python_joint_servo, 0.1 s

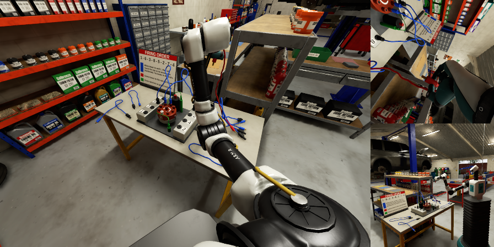R joints 59 19 103 -16 -99 -60, 533 -471 477, 18 -88 -45, 97 22 -5, 3, tips 18 33 106, 18 58 108, 6 46 62, -10 43 55, -22 42 51. Torso joints 365. Base. Head -30 42. Camera 77 -46 652, 62 -37 -69, -50 -87 1
arm.servo_j([1.036, 0.328, 1.796, -0.277, -1.725, -1.050])
arm.gripper.move(0.003)
arm.move_thumb(0.018, 0.033, 0.106)
arm.move_index(0.018, 0.058, 0.108)
arm.move_middle(0.006, 0.046, 0.062)
arm.move_ring(-0.010, 0.043, 0.055)
arm.move_little(-0.022, 0.042, 0.051)
torso.move(0.365)
base.move(0.000, 0.000, 0.000)
head.move(-0.523, 0.735)

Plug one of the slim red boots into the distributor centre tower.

arm.servo_j([1.113, 0.259, 1.755, -0.412, -1.658, -1.117])
arm.gripper.move(0.000)
arm.move_thumb(0.021, 0.055, 0.092)
arm.move_index(0.025, 0.034, 0.089)
arm.move_little(-0.021, 0.042, 0.051)
